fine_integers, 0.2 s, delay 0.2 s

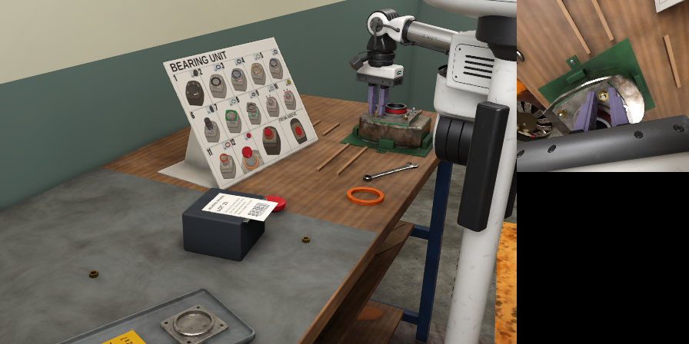R 700 -314 943, -1 0 -100, 99 13 -1, 19. Base. Camera -245 845 1360, 72 -58 -38, -63 -78 0
70033,-31430,94259,-20755,-23539,80,1861,0,0,0

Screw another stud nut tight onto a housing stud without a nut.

70085,-31398,94269,-20779,-23517,75,1061,-8,-17,-3
